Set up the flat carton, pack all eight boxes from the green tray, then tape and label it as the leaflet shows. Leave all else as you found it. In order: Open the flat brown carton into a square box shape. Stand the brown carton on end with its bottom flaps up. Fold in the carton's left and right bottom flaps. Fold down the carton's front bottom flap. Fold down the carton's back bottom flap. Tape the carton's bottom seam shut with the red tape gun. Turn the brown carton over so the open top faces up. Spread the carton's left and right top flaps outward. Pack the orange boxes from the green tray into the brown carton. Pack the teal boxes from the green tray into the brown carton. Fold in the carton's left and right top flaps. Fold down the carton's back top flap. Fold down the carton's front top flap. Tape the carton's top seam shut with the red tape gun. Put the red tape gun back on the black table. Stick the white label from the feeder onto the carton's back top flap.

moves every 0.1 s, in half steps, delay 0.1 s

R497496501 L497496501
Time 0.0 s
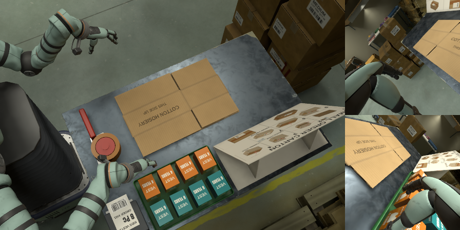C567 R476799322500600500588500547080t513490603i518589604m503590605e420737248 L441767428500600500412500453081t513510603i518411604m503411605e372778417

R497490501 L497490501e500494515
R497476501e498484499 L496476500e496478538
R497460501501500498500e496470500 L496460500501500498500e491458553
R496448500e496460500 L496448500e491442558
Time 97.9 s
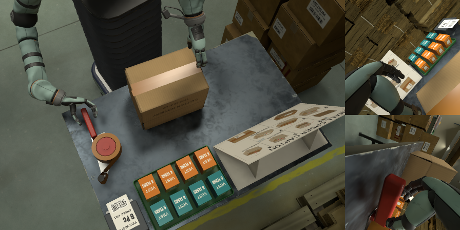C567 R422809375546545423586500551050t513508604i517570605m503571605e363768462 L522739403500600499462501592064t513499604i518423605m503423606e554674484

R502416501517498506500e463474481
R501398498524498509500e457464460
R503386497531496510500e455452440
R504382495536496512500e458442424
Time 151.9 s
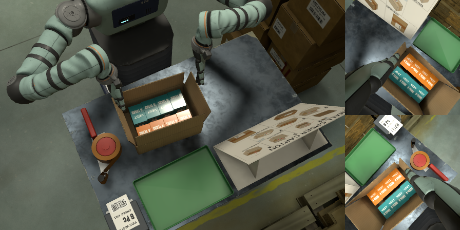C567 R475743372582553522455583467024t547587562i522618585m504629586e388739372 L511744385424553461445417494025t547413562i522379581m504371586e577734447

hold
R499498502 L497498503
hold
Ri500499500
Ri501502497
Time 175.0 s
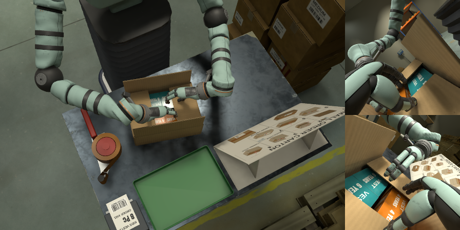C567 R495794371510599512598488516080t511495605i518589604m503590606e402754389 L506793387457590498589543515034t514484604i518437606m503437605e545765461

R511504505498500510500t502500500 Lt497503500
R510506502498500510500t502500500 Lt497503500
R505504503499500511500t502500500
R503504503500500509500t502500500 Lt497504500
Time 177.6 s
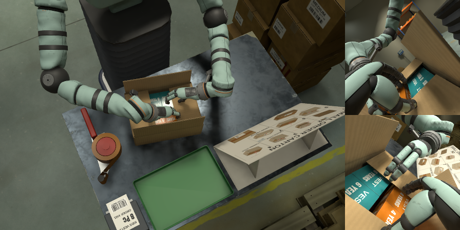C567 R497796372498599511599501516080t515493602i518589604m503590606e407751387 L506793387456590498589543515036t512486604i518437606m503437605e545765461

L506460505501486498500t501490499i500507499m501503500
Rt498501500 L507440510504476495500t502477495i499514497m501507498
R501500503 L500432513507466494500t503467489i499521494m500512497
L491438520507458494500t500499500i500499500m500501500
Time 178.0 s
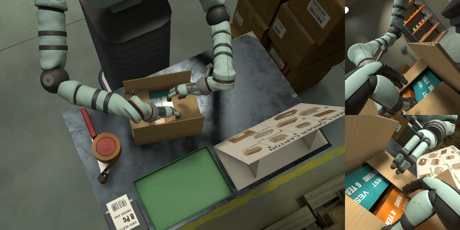C567 R497796372498599511599500516080t514493602i518589604m503590606e407751387 L507786388459591495588541525023t513477604i518444605m504440605e549766465

Rm500500499 L480448524508456493500t499515504i501489503m500496502
L473456525510456493500m500494502
Rt498501500 L468460527510454493500i500493501e504510524
Rm501501500 L468462527508454493500e500510515
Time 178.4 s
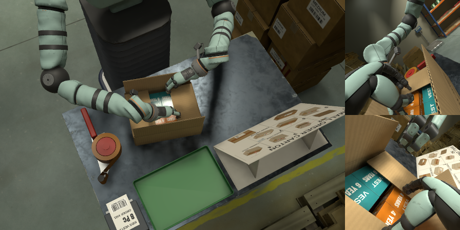C567 R497796372498599511599500516080t514493602i518589604m503589605e407751387 L503774393469594488574532559026t513479604i518441606m504440605e554769474

L469464525508454493500e498504504
L472472522510454493500e494502495
L476482520510454493500e485504489
Rm500500501 L477492516510454493500e476506485
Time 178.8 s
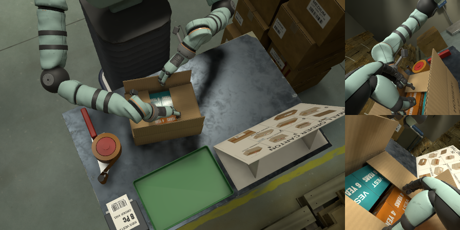C567 R497796372498599511599500516080t513493602i518589604m504590605e407751387 L497767398479597485551524583030t513482605i518439605m504440605e552770474

L478496514508454493500e470508480
L480498515508454493500e463508476
L481500513510454493500e453508474
L481500513510454492500e453500468
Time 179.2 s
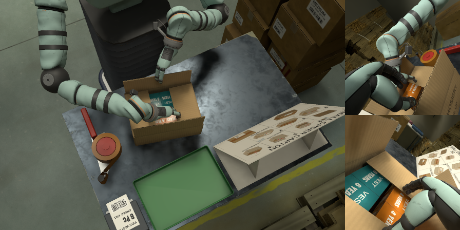C567 R497796372498599511599500516080t513493602i518589604m504590605e407751387 L493767400489598485524517596030t513482605i518439605m504440605e547772470

L481500513509454491500e463490461
Rm500501500 L482498511508458493500e468486463
L487498509507466494500e469490471
L492498507504480495500e479496484
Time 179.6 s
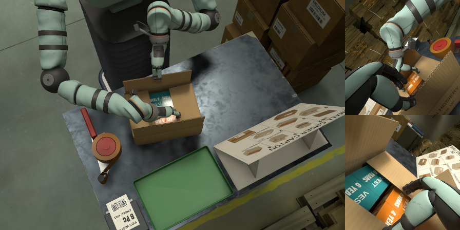C567 R497796372498599511599500516080t513493602i518589604m504590605e407751387 L489768403500600490488510599030t513482605i518439605m504440605e536770462

L498498504501492498500
hold
L501498503
hold
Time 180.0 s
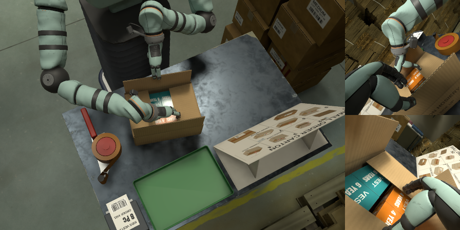C567 R497796372498599511599500516080t513494603i518589604m504590605e407751387 L488768403502600491482509598030t513482605i518439605m504440605e535770461

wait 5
Rt499501501
hold
hold
Rm499500499 L500512500t500497500i500501500m500502500e524488496
L502528496500498500500t500494500i500505500m500505500e540478494
Rt500500499 L503538497e537484501
L502538501t500495500i500505500m500505500e525494507
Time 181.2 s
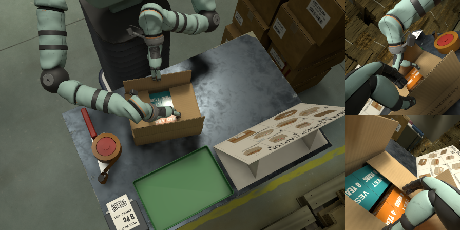C567 R497796372498599511599500516080t513494603i518589604m503590604e407751387 L489772403502600491481509598024t513478605i518442605m504443605e541767461

Rm500500501 L501526503t500496500i500505500m500505500
Rt500501500 L499510502t500496500i500505500m500505500
Lt500495500i500505500m500505500
Rt500501501 Lt500495500i500505500m500505500
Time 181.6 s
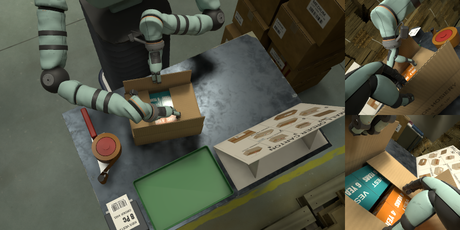C567 R497796372498599511599500516080t513493602i518589604m503590605e407751387 L489777403502600491481509598014t513474605i518447605m504448605e543768462

L501498503t500495500i500505500m500505500
Lt500495500i500505500m500505500
Lt500495500i500506500m500505500
Lt499495500i500506500m500501500
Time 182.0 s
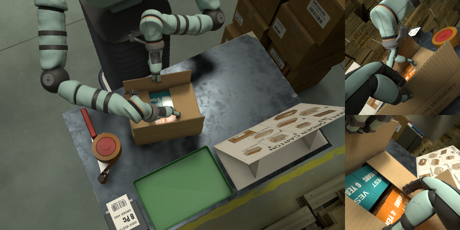C567 R497796372498599511599500516080t513493603i518589604m503590605e407751387 L489777403502600491481509598002t513468605i518453606m504453606e543768462

Lt500493497i500505498m500503498
L500500500t502481491i499512494m500507496
L502504496504498500500t504471483i498519489m500511494
L503508488510498502500t505469482i498520488
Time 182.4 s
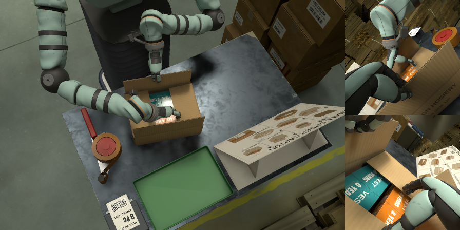C567 R497796372498599511599500516080t513494603i518589604m503590605e407751387 L489778402502600492481508598000t513466604i518456606m503455605e542768461

L506512477516500503500t504469482i498521488m501512494
L507516466524500505500
Rt501500500 L509522460531500505500e502466466
L509526460531500505500e513454462
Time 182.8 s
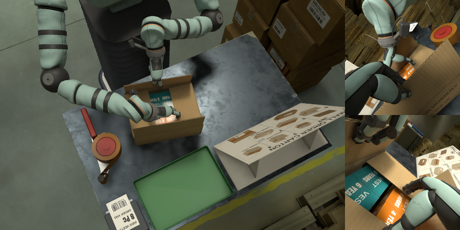C567 R497796372498599510599500516080t512494603i518589604m503590605e407751387 L490779397499600507481493598000t512465604i518456605m502455605e541762455

L509528467526500505500e513456466
L507528475522500506500e509464476
Rt501500500 L505520489512500503500e505482489
hold
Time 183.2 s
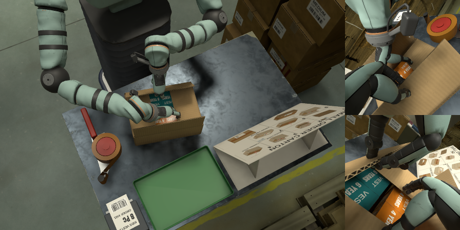C567 R497796372498599511599500516080t513494603i518589604m504590605e407751387 L491782390496597524481476595000t512464603i518455605m502455605e543755450

Rm500499500
Rm500499500
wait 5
Rt501500500
hold
Lt504473486i498520489
L502506501t502487495i499510496m501505497
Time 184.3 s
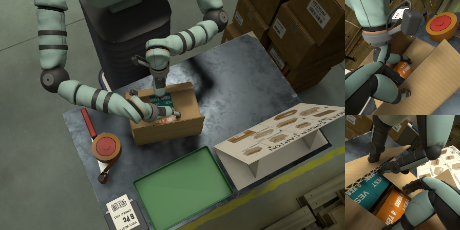C567 R497796372498599511599500516080t513494603i518589604m504590605e407751387 L491783390495597526481474595000t512464603i518455605m502455606e543754449

L503502497t500501500i499500500m500499500
L503504493488500497500i500499500
L505508489474500495500t500501500i500498500m500498500
L504508491466500493500t500500499i500498500m500497500
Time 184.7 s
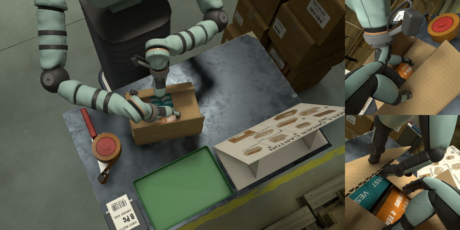C567 R497796372498599511599500516080t513494603i518589604m504590605e407751387 L491783388497598520481480596003t512469604i517453606m502454606e543754449

L504508491463500494500t500500499i500496500m499496500
L504510491463500494500t500507499i500490499m500491500
L504510491464500492500t500512500i500485499m501488500
L503510493464500492500t500512499i500489499
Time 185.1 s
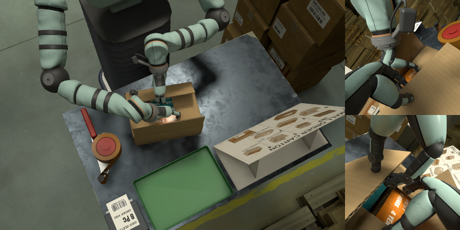C567 R497796372498599510599500516080t513494603i518589604m503590605e407751387 L492785385501600494481506598016t512475604i517446605m501447606e546758454

Rm500498501 L502512496463500494500t500511499i500495500
L499514502463500494500m501498500
L499514506462500491500i500501501e512514521
L499514511462500491500t501505501e512512521
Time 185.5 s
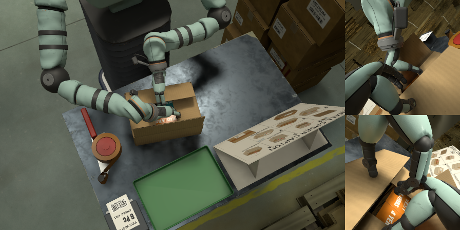C567 R497796372498599510599500516080t513493603i518589604m503589606e407751387 L492787384508593464482537591032t513484602i517439605m503439606e549762460

L498514514463500494500t500505502e509516524
L497516516463500494500e504518524
Rm499499500 L497516516464500492500
L496514514476502495500t500507502
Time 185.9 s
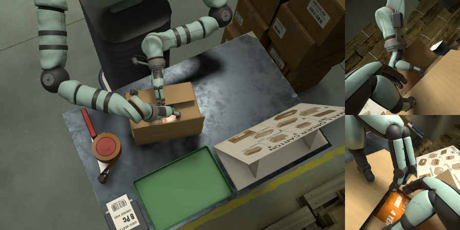C567 R497796372498599510599500516080t514493603i518589604m504589606e407751387 L492789385512581443484558580029t513481603i517439606m503439606e550765464

L498514510490502498500t499509502
L497512505
L498510504t499512502
hold
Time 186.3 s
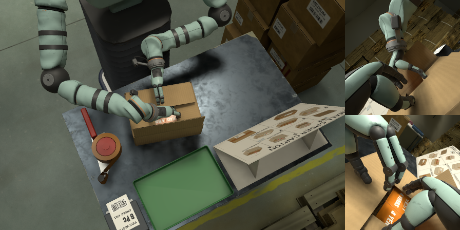C567 R497796372498599511599500516080t513493603i518589604m503589605e407751387 L492791387513577437486564575027t513479604i517439606m503439606e550767466

Lt500513502
hold
Lt500512501
hold
Lt499513500
Rm500499500
Rm501500500
Lt499513500
hold
Rt500501500 Lt499514500
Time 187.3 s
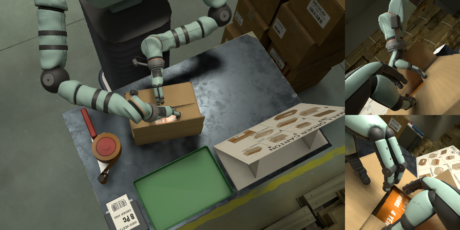C567 R497796372498599511599500516080t514493603i518589604m504590605e407751387 L492791387513576437486564575030t513482605i517439606m503439606e550767466

hold
R497490501t499512503i500493501m500495500 L501504503t499514500
R489464495t499511502i500487501m500490500 L501506503
R482438487501500498500i500486500m500488500 L501508503t499514500
R478420481502500496500i500488500m500488500 Lt499514500
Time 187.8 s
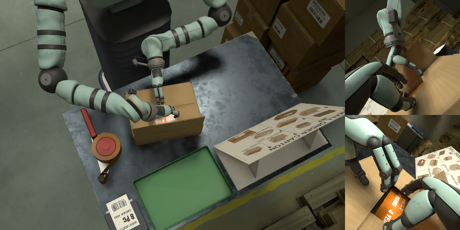C567 R495789370499599511599500516063t513503605i518577605m504581605e405748385 L492791387512576437486564575029t513481604i517439606m503439606e550767466

R476412476503500495500t500502500i500495500m500490500 Lt499515500
R476410465504502486500t500502500i500497500m500495500 L499506502
R481420454507504481500t500502500m500496500
R489440442507504479500t500503500i500499500 Lt499516501
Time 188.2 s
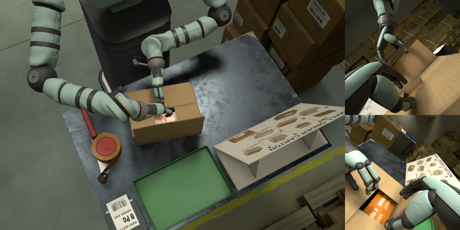C567 R490772364506599513599492515054t513506605i518571605m504573605e401742383 L492791387512577437486564575029t513481604i517439606m503439606e550767466

R497466435508504477500t500509500i500493500m500496500
R506498434507504479500t500499500i500499500m500499500 Lt499517501
R508528449504504482500t500499500i500501500
R503548484 Lt500517501
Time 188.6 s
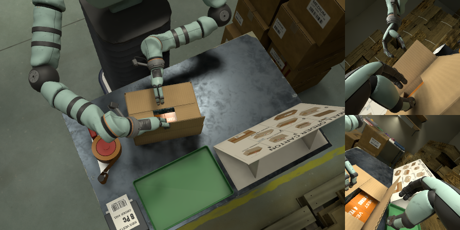C567 R491768350522596519596475511047t513510605i518568605m504570605e403741382 L492791387513577437486564575030t512481604i517439606m503439606e550767466

R499550517498498499500e499536517 Lt500517501
R494534541497494505500
R492520551498492510500 Lt500518501
R492520551498490514500
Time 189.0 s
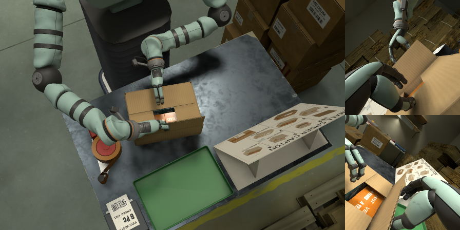C567 R490778355521596518596476514050t512508605i517571605m504570605e401747385 L492791387513577437486564575030t512481604i517439606m503439606e550767466

R490528546501490512500
R482532540510498502500
R472534531518506490500t504499500 Lt500519500
R465536519523510480500
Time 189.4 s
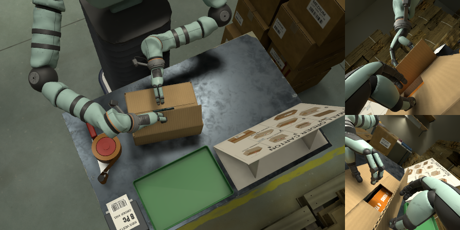C567 R486784363519595524596477515045t508513604i517571605m504570605e396751388 L492791387512577437486564575030t513481604i517439606m503439606e550767466

R461536508522510475500t508494500
R462536502519508478500t508490500 Lt499520500
R471530500515506483500t507487501
R487518500t505485501
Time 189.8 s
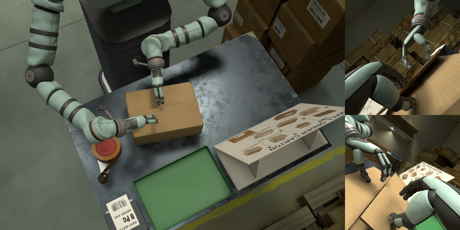C567 R479790364535587535592461505042t515516603i518571605m504570605e391759395 L492791387513576437486564575030t513481604i517439606m503439606e550767466

Rt502485501
R499504502t501484500 Lt500521500
Rt499485500
Rt498485499
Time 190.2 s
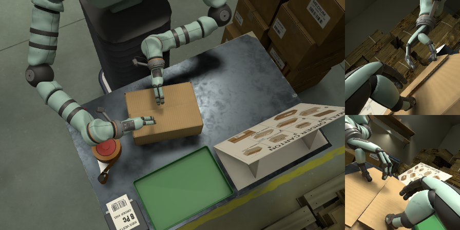C567 R479790364536586535592460505048t517510605i518571605m504570605e391760395 L492791387512576437486564575030t513482604i517439606m503439606e550767466

Rt497487499 L499508502500500500500
Rt496488499 Lt499521500
Rt496489499 Lt499522500
Rt495490499
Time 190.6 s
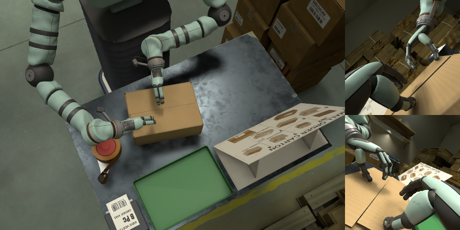C567 R479790364536586535592460505052t516506604i518571605m504570605e391760395 L492791387512576437485565575030t513482605i517439606m503439606e550767466

Rt495491499 Lt499524499i500498500m500498500
Rt494492499 L502508496510500502500t500531497i500493500m500492500
L502506492521498503500t500538494i500487500m500487500
Rt494494499 L502508490526500505500t500543491i500485499m500485499e498488486
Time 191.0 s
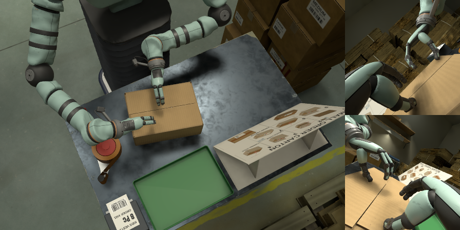C567 R479790364536586535592460504053t515505604i518571605m504570605e391760395 L492791386512579440484561578037t513484605i517435606m503435606e550767466

Rt494495499 L501510489526500505500t500543490e499484482
Rt494496499 L502514490527500504500t501539490i500495500
Rt494497499 L502518490529500504500t502535490
Rt494498499 L502520490526500505500t502530490
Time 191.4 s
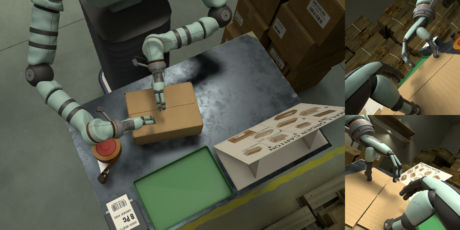C567 R479791364536586536592460504053t514505604i518571605m504570605e391760395 L492790384509590457482544588061t513496606i518422605m503422605e549763462

Rt494499499 L502522492526500505500t502526491
Rt493500499 L502522492524500505500t502521492
Rt493501500 L502518492522500504500t504515494
Rt494501500 L503516493521500503500t505507496e495486482
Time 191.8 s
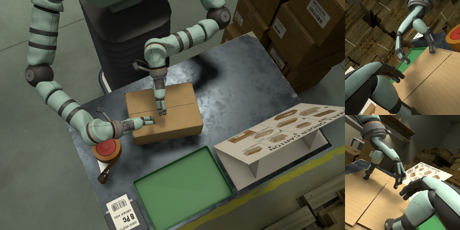C567 R479791364536586536592460504052t513506603i518571605m504570605e391760395 L493792381504597477481523595077t512511602i517422606m503422605e547761458

Rt494502500 L503512495516500503500t505501498
L502508496512500503500t505497500
Rt495502500 L500506496512500503500t503496501
L500508496514500504500t502496501
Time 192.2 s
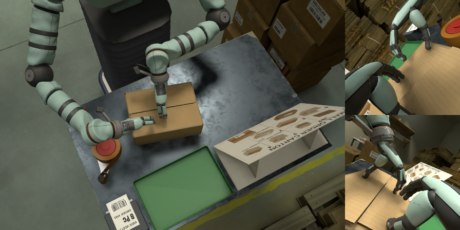C567 R479791364536586535592460504050t511508604i518571605m504570605e390760395 L493794380502600492481508598081t514516599i517422606m503422605e546758454

R500500500t497501500 L502508496512500503500t503495501
R492486498 L501506498508500502500t502496502
R478466496496500498500t499500500 Lt499488505m501501501
R461456493486498498500t503499501 Lt498475506i500509501m501505501
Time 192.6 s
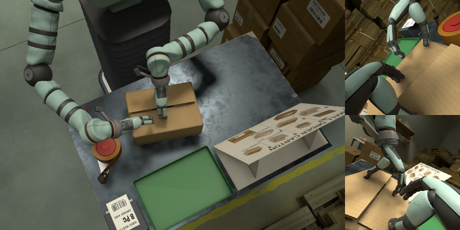C567 R476787364536587534591460505048t508510604i518571605m504570605e388759395 L493794380500600499481501598079t515514601i517423606m503422605e545757452

R449460492476498500500t504499501 Lt499462504i500517500m501509500
R442472493467500500500 Lt500457500i500521498m501512499
R440484497459500499500t502499500 Lt501468497m500508499
R439492498454498499500e439496536 Lt501479497i500506499m500501500
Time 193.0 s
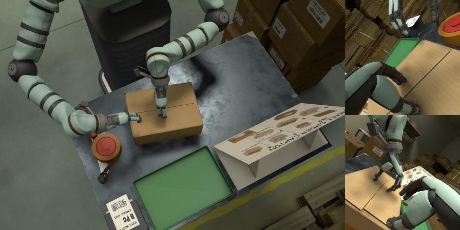C567 R463781361537592512591462515049t512508605i518571605m504570605e374754399 L493794380500600499481501598035t513484605i517440605m504433604e545757452

R440496501454498499500 Lt500496499i500494501m500496501
R440498510456498500500 Lt500508501i500490502m500494501
R439500523456498500500 Lt499513501i500488501m500494500
R437502533454498499500 Lt499514501i500488500m500495500
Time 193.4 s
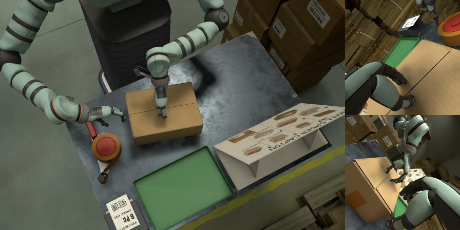C567 R451781362537591484591468527050t512508605i518571605m504570605e363754407 L493794379500600499481501598032t514478604i517439605m504429605e545757452

R435504541454498499500 Lt499515501i500488500m500496500
R438504544454498499500 Lt499514501i500491500
R438506544454500499500 Lt499513501
R440516540454500499500 Lt499513500i500495500m500498500
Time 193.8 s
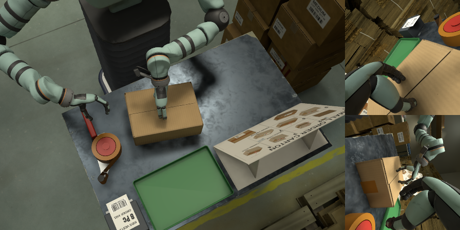C567 R435782370539577450590480538050t512508605i518571605m504570605e345752431 L493794379500600499481501598047t513485604i517428605m504425605e545757452

R445528534453498501500
R453548525455498501500
R462568516456500500500 Lt500509500i500497500
R472570509462500500500
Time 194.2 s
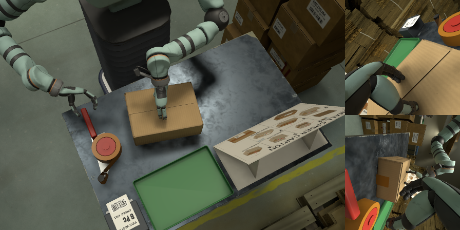C567 R424792375540555427590493544050t512508605i518571605m504570605e344757452 L493794379500600499481501598054t513491604i517426605m504424605e545757452

R480560504471500500500
R490536502482500501500
Li500497500
hold
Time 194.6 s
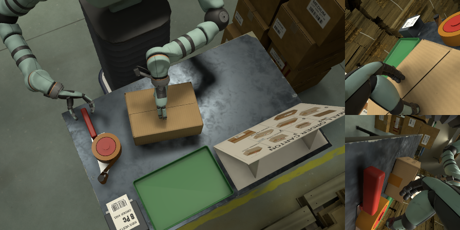C567 R421800375540544419590500544050t512508605i518571605m504570605e348763460 L493794379500600499481501598057t513494604i518426606m504424605e545757452

R503498499
R503500499t500502500i500498500m500498500
R507518494500502500500t500505500i500495500m500495500 L501512503
R515542487500504500500i500495500
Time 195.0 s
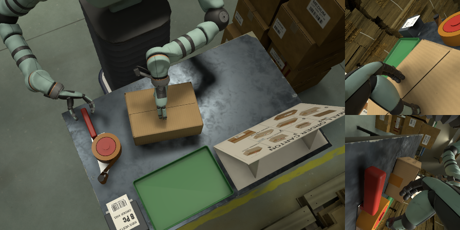C567 R422802374539544419590500544047t513509605i518569605m504568605e349765460 L493794379500600499481501598059t513496604i517425606m504423605e545757452

R514550489500504500500t500505500i500495500m499495500
R508546493499504502500t500504500i500496500m499496500
R505540498t500501500i500499500m500499500
R502530501t501511498i500493499m500496499 L501512503
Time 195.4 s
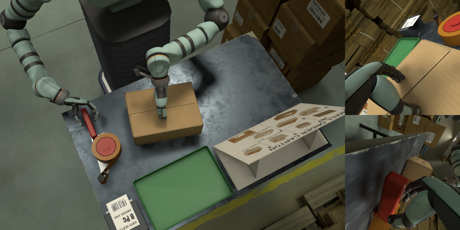C567 R423812373537543418591500541037t513514605i518564605m503563605e354769459 L493794379500600499481501598059t513496604i517425606m504423605e545757452

R501518503502500501500t500502500i500499500m500499500
Rt501510498i500494499m500496499
Rt500497501i500502501m500501501
hold
